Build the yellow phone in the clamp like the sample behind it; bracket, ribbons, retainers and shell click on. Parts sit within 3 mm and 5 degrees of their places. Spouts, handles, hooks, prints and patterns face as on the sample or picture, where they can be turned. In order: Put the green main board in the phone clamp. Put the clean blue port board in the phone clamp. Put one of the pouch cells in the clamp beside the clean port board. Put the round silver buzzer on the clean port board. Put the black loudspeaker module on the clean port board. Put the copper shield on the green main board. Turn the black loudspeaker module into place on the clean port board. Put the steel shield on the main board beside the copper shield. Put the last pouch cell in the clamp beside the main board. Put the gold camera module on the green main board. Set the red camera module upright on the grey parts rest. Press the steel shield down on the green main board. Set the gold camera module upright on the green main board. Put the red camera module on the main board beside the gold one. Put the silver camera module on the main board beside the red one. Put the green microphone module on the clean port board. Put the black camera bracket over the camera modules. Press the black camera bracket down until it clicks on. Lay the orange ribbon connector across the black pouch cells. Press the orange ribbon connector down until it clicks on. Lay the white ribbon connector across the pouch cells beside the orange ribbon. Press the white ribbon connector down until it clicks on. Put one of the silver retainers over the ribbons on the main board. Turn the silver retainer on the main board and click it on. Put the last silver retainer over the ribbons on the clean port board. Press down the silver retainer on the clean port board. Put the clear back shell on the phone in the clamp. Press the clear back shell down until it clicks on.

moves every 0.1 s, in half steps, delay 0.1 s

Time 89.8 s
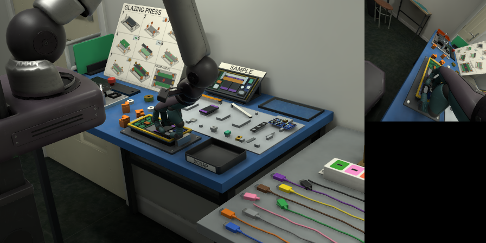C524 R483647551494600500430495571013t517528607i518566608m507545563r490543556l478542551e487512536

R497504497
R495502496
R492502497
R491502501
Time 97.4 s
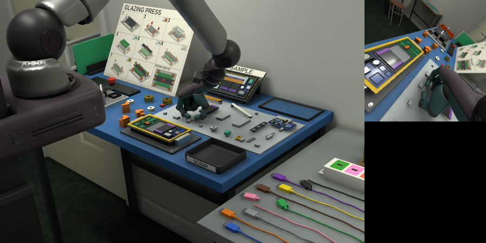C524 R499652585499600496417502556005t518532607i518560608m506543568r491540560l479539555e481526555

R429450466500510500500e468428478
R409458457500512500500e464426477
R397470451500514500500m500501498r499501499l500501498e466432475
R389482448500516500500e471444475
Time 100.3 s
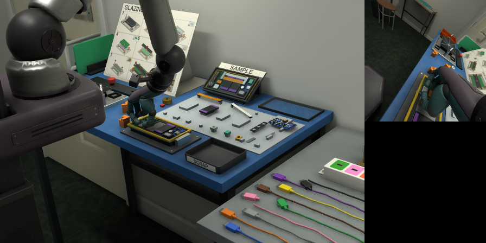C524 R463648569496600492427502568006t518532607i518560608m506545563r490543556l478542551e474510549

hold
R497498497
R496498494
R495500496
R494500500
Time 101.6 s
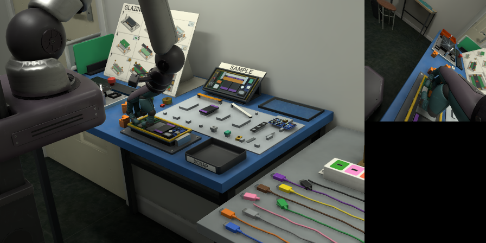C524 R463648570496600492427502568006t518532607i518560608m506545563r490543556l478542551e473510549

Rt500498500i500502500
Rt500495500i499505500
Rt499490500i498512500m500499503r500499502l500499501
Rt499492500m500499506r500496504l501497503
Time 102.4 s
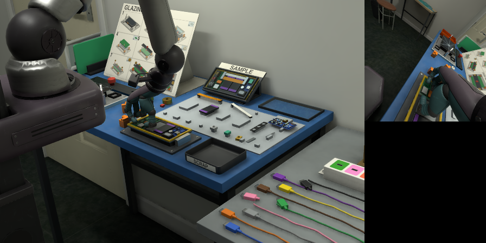C524 R463648570496600492427502568021t517522607i517572608m506544569r490541561l478540554e473509549

R523486512
R541484523503502499500m500500501r500500502
R562486535
R581488546503504499500
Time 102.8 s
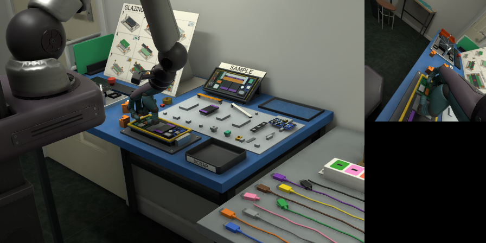C524 R466646571496600493427502568021t517522607i517572607m506544574r490541565l478539559e473509549

R595492555503504499500
R604494560503506499500
R607498563503506497500
R610500562
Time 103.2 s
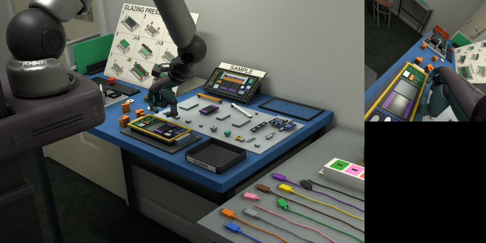C524 R480645580497600494428502570021t517522607i517572607m506544574r490540566l478539559e474512551

R609504564503506497500
R610508562
R602512560503506497500e535562510
R588516550
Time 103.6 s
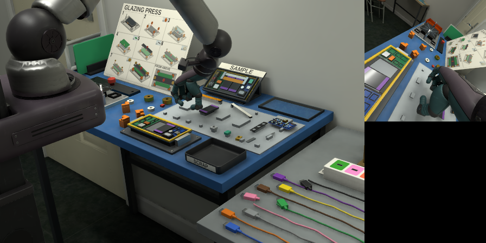C524 R498645591497600495430502572021t517522607i517572607m506544574r490540566l478539559e478520554

R569518539
R548522526
R529518514501502498500
R513512507
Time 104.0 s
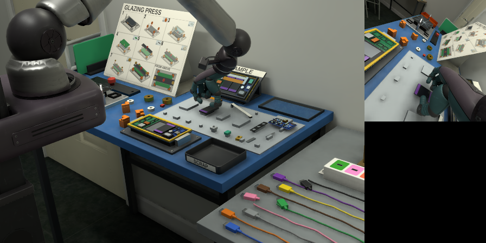C524 R510648598498600496432502573021t517522607i517572607m506544574r490540566l478539559e483529555

hold
hold
hold
R501506498502500501500
R501512498
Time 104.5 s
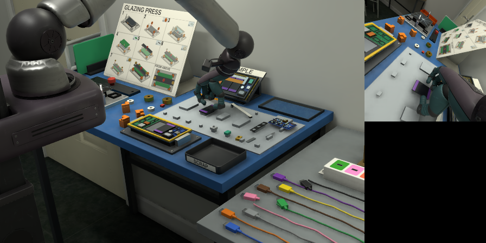C524 R512650599499600496432502573021t517522607i517572607m506544574r490540566l478539559e483532556

R501512498
hold
hold
hold
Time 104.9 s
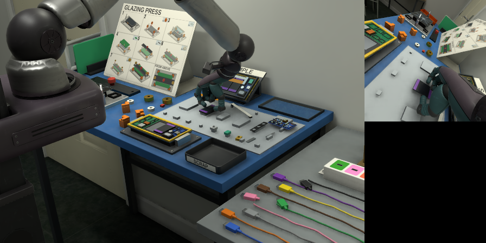C524 R512652600498600497432501574021t517522607i517572607m506544574r490540566l478539559e484533556

Rt501506499i501495500
hold
hold
Rt500502500i500495500
Rt500499500i500498500r500500499
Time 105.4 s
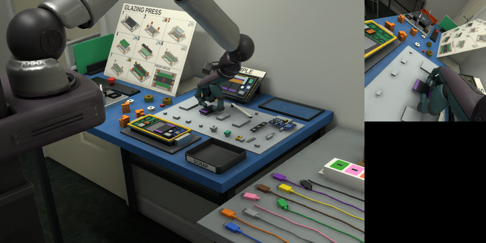C524 R512652599498600497432501573015t517526607i517568608m506544574r490540566l478539559e484533556

Rt500501499i501496499m500500498r500500497l501501498
R501500498t500504498i501496498m500500497l501501497
Rm500500497r500500497
Rt500506498i500494498m500500497r500500497l501500498
R497492497m500500497r500500497l500500498
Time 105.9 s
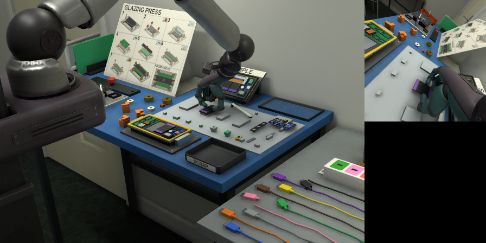C524 R512652600498600497432501573015t517526606i518567608m506544571r490540563l479540557e484533556

R492484493i501493498m500500497r500500497l500500498
R479472482
R464466470m500500497r500500497l500501498
R441466451500498500500
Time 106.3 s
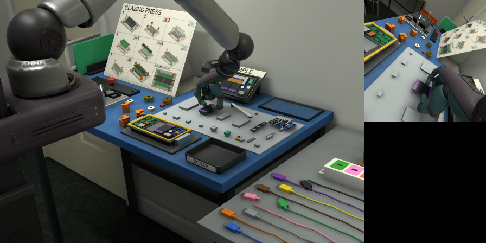C524 R511650599499600497432501573015t517526607i517567608m506544568r490540560l479540554e483531555

R421468436500496500500
R405474422m500500497r499501498l500501498e476426472
R397482415500496500500e479430469
R392490411500494500500e482440468
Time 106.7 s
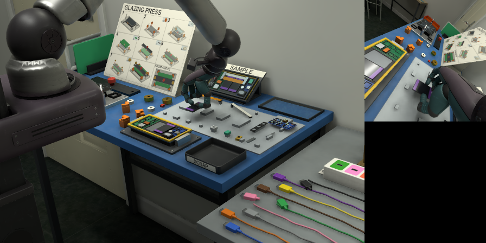C524 R500645590499600497431501573015t517526607i517567608m507544565r490540558l478541552e479520553

R392496411m500501499r500502499e485450471
R402502418499494502500e492464476
R417508430
R438512448
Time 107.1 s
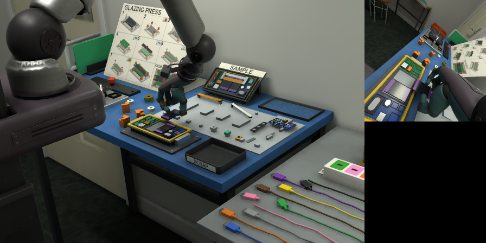C524 R483644576499600497429501571015t517526607i517567608m506545563r490542556l478541551e476510547

R458516464
R476512479
hold
hold
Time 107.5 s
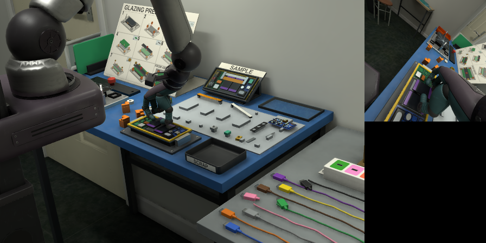C524 R475646569498600497429501570015t517526607i517567608m506545563r490543556l478541551e477510546

hold
hold
R501500498499498502500
R501500498496498505500
R501502498495500507500
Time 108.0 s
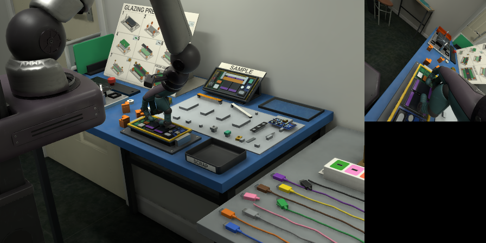C524 R474647569498600496428501570015t517526607i517567608m506545563r490543556l478541551e477510546

R501504498
R501504498
R501504498
R501506498
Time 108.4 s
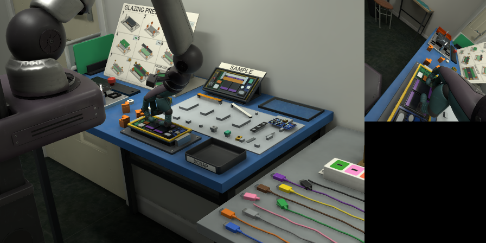C524 R474647569495600495428500570015t517526607i517567608m506545563r490543556l478541551e478511547

R501508498
R499498497
R499498497
hold
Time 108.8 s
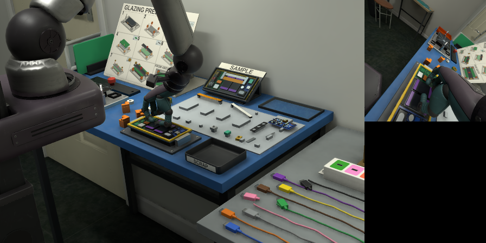C524 R474647569495600494428501570015t517526606i517567609m506545563r490543556l478541551e478511547

hold
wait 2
Rt500503499i501495498
Rt500501500i500498500
Rt500499500i500501500
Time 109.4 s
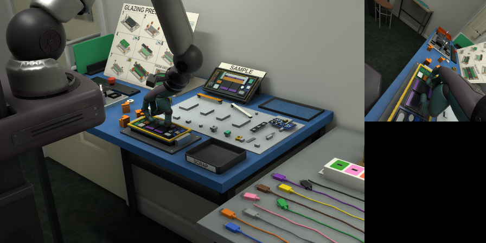C524 R474647569495600494428500570015t517526607i518567609m506545563r490543556l478541551e478511547

Rt500497500i500503500
hold
hold
R501498498
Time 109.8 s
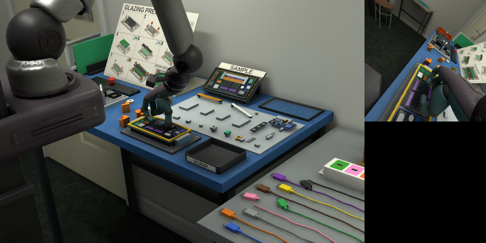C524 R474647569495600494428500570019t517523607i517570609m506545563r490543556l478541551e478511547

R501496498
R501492498t500499500
R501486498t500501500m500499504r500498502l500499502
R499484497m500498507r500498506l501498505
R499486497i500500499m500498508r500500505l500499504
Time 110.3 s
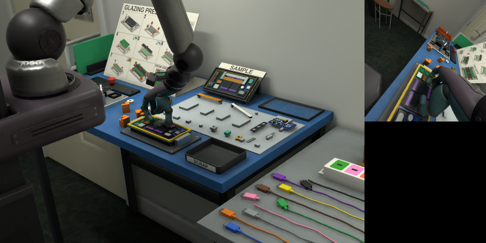C524 R475646569495600494428500570019t517523607i517570609m506544565r490541557l478541552e477511547

Ri499500499m500500506r500499503
Rm500501505r500500502l500500502
Rr500500502
Rr500500502
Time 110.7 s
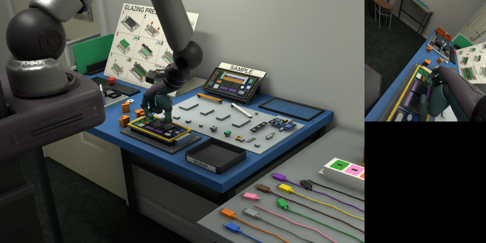C524 R474645569495600494428500570018t517524607i517570608m506544573r490541562l478540556e476509546

Rt500501500i500499500r500499504l501499503
R503496497500502500500r500499503
R508492494500506500500t500504499i501496499m500500499r500500501l501500501
R518488491500512500500t499501499i500499499m500499500r500500501l500500501
R529488489500520500500t500504499i501496499m500500499r500500499l500500499
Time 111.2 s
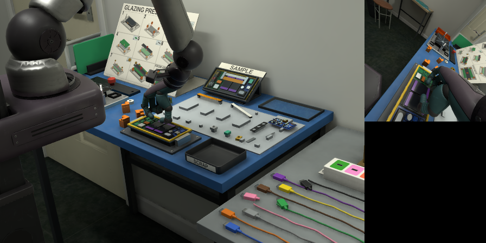C524 R475644569495600494429500571016t517525606i517568608m506544574r490540566l479539559e476509546

R541488485500528500500t500499500i500499500m500500501r500500501l500500501
R554490481501536498500t500502499i500496499m500500499r500500499l500500499
R563492478501542498500t500499500i500500501m500500501r500500501l500500501
R568494475501546498500t500503499i500497499m500500499r500500499l500500499
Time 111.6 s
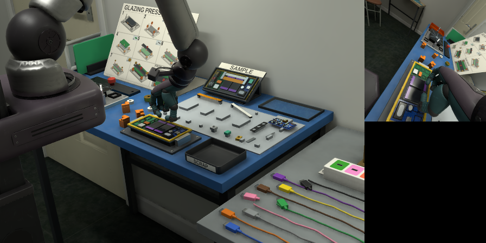C524 R481643567494600495439501579013t517527606i518566607m507544574r490540566l479539559e478508543

R571496474501548498500t500500501i500500501m500500501r500500501l500500501
R571498474501550498500t501504500i501496499m500500499r500500498l501500499
R571500474501550498500t500501500i500499500m500500501r500500501l501500500
R571500474499550497500t500500501i499501501
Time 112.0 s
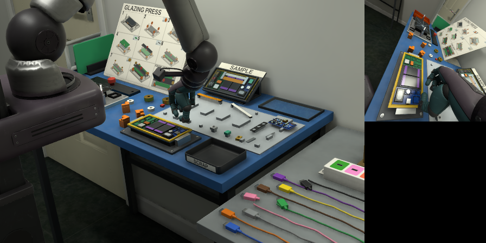C524 R492642564494600497462501592010t517529606i518564607m507544573r490540566l478539559e482507538

R571502474499548497500i499502501l500500501
R571504474499548497500
R570506476501548498500i500501500
R568506475501548498500
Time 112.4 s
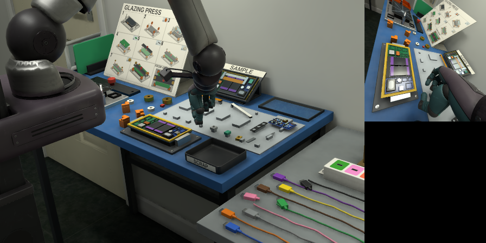C524 R504643560494600498489502599010t517529607i518564608m507544574r490540566l479539560e485508534

R570508476501548498500
R568510475501548498500
R570514476499550497500
R568518475499548497500
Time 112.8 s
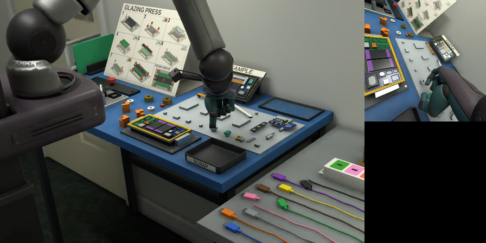C524 R515644556495600499516502599010t517529607i518565608m507544574r490540566l479539560e488509531

R564522476499546497500
R556524480501540498500
R544528484501532498500
R531530490501522498500
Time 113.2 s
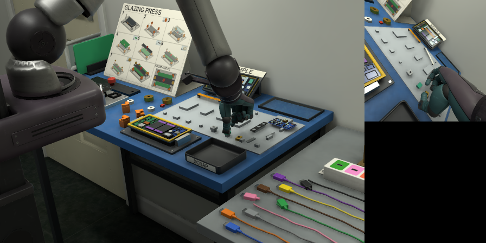C524 R526647553495600500541502591010t517529607i518565608m507544574r490540566l479539560e492512530

R518524491
R506516496500506500500
hold
hold
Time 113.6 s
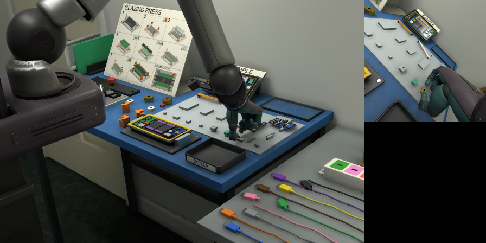C524 R530652551496600501549501587010t517529607i518565608m507544574r490540566l479539560e494516530

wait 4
R498498499
hold
hold
R500506500
R501512498499500497500
hold
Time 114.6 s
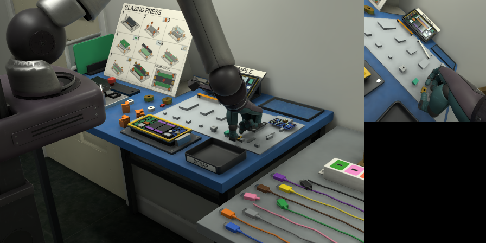C524 R530652551496600501550502587010t517529607i518565608m507544574r490540566l479539560e494517530

hold
hold
R498500499
hold
hold
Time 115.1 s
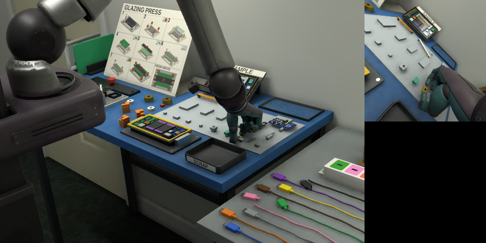C524 R530654551497600500550502587010t517529607i518565608m507544574r490540566l479539560e495518531

Rt500505500i500495500
hold
hold
Rt500499500i500499500
Rt501500498i501498498m500500499r500500499l500500499
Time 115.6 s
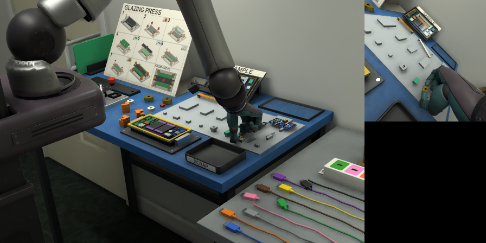C524 R530654551497600500550502587005t517533607i518562608m507544574r490540566l479539560e495518531

Rt501502497i501495497m500500497r500500497l501500497
Ri501496498
Rt500504499i500496499m500500497r500500497
R498494499m500500497r500500497l501500497
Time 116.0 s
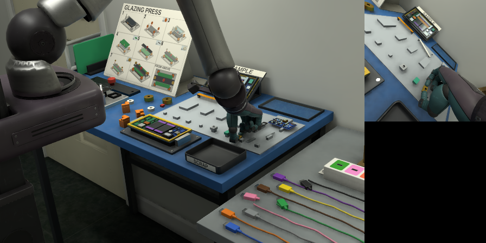C524 R530654551497600500550502587005t518532606i518561607m507544571r490540564l479539557e495518531

R496486501500502500500m500500497r500500497
R485476505t500504498i501495498m500500497r500500497
R468468512500504500500t500505498m500500497r500500497l500500498
R444464525500506500500
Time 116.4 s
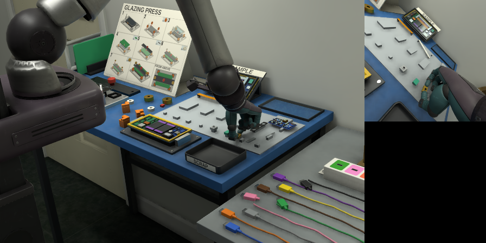C524 R529652552497600500551502586005t518532606i518561608m507544568r491540560l480539554e494517531

R421464538500508500500m500500497r500501497l500501498
R400468547499510502500
R388474554499512502500
R381478555500512500500m500501498r499501499l500501499
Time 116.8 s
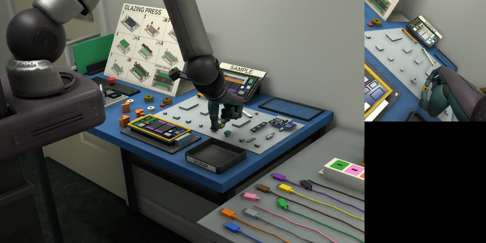C524 R517646558496600500554502584005t518532606i518561608m507544564r491540557l479540552e486510535

R376484556500514500500
R376488558500514500500
R376492558500514500500r500501499l500501499e386490581
R376496558500514500500
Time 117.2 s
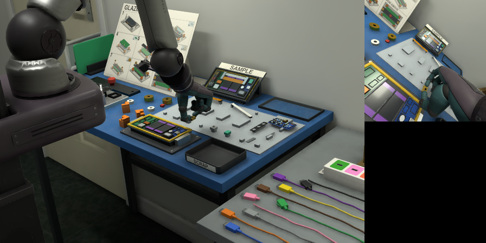C524 R497644568496600501561502579006t518532606i518561608m507545563r490541557l479541551e472505546

R374500557500514500500
R381504553500512500500r500502499
R397508546500510500500
R419510537500508500500
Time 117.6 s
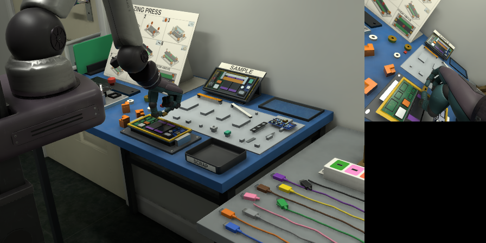C524 R477644577496600501566502575006t518532606i518561608m507545563r490543556l478542551e452505558

R440514525500508500500
R460512516
hold
hold
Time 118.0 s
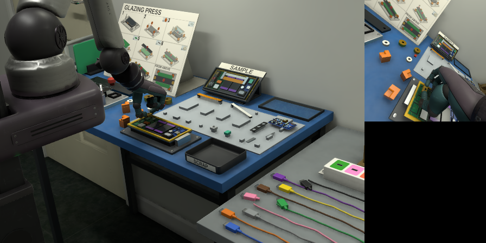C524 R468646582497600501569502572006t518532606i518561608m507545563r490543555l478542551e440507563

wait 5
R501498496
hold
hold
hold
R501500498
R501502496
R501504496
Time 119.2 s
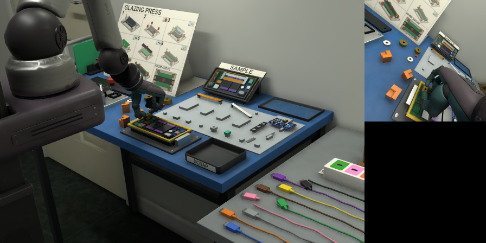C524 R467646582496600501569502572006t518532606i518561608m507545563r490543555l478542551e439507564

R499504496
R499504496
R499504497
R501504498
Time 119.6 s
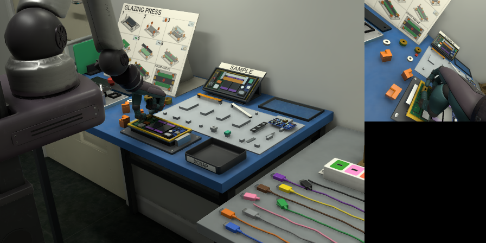C524 R467647582496600501569502572006t518532606i518561608m507545563r490543555l478542551e440508564

R501504498
R501504498
hold
R498504499
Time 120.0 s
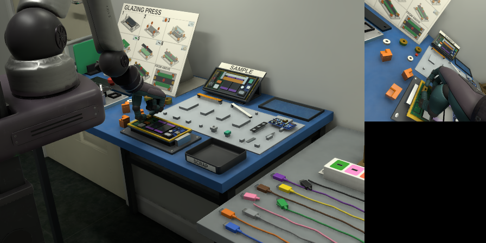C524 R467647582496600501569502572006t518532606i518561608m507545563r490543555l478542551e440509565

R499500497
hold
R499500497
hold
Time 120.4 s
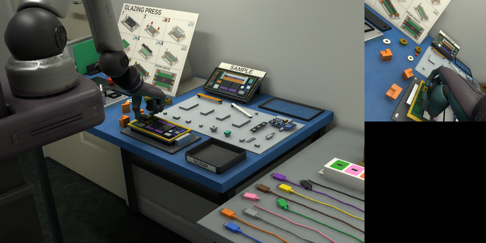C524 R467648582496600501569502572006t518532606i518561608m507545563r490543555l478542551e440509565

hold
hold
R501502498
R503502497
R505502498
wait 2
R501502498
hold
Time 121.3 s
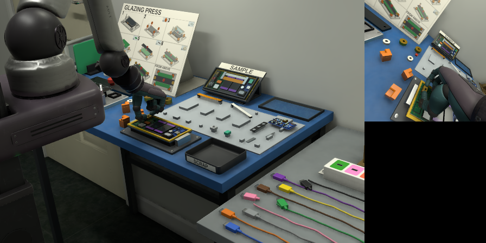C524 R468648582496600501569502572006t518532606i518561608m507545563r490543555l478542551e440509565

hold
R501498498
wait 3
Rt500504498
Rt500502499i500498499
Rt500499500i500501500
Rt500497500i500503500
hold
hold
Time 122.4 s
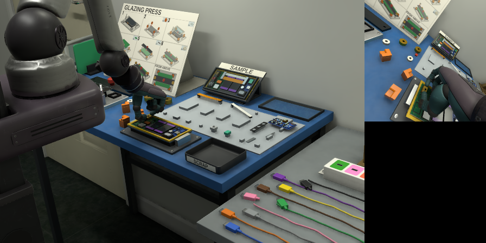C524 R468648582496600501569502572008t518530607i518562608m507545563r490543555l478542551e440509565

Rm500499504r500499502l500499501
R498496499501498498500m500499506r500498506l500498505
R499492502501494498500t500501500m500500506r500498504l500499504
R502488507500486494500m500500506r500497504l501499506
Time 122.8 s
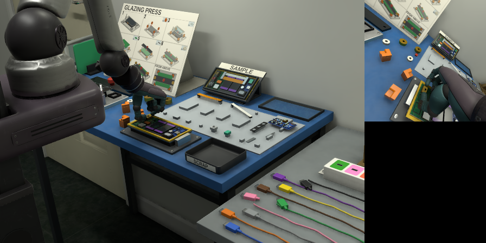C524 R468647582497600501569502572010t518529607i518563608m507544567r490542559l478540553e440509565

R504484514501480492500m500500505r500498504
R503484520501472485500i499501500m500500504l501499504
R505484527502466482500l500500502
R505488534503460480500r500500502
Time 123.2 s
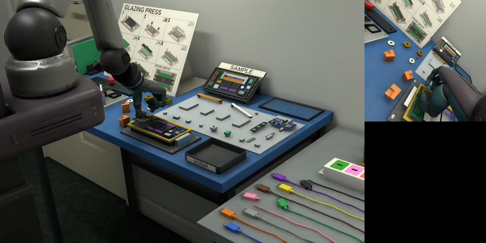C524 R468645584502600501560498580011t518528608i518564608m507544573r490539564l479539558e439508564

R507490539504456478500t499503498
R510494544504456478500t499504497r500501501
R511500542504454478500t500504498
R509502535502456477500
